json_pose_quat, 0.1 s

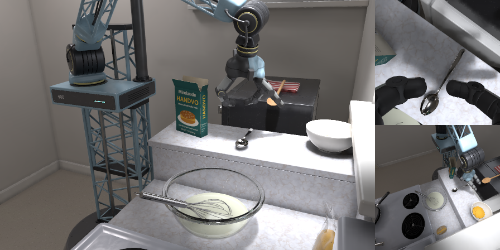R 161 714 115, -23 -15 -96, -53 85 0, 25, tips 0 -27 158, 30 125 157, 0 22 160, -30 125 157. Camera 1116 969 416, -85 -39 -35, -41 91 -2
{"arm": {"position": [0.161, 0.714, 0.115], "rotation": [0.133, 0.272, -0.952, 0.039], "gripper": 0.025, "thumb": [0.000, -0.027, 0.158], "index": [0.030, 0.125, 0.157], "middle": [0.000, 0.022, 0.160], "ring": [-0.030, 0.125, 0.157]}}

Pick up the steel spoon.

{"arm": {"position": [0.156, 0.717, 0.104], "rotation": [0.117, 0.243, -0.962, 0.024], "gripper": 0.024, "thumb": [0.000, -0.026, 0.157], "index": [0.030, 0.124, 0.157], "middle": [0.000, 0.022, 0.159], "ring": [-0.030, 0.124, 0.157]}}
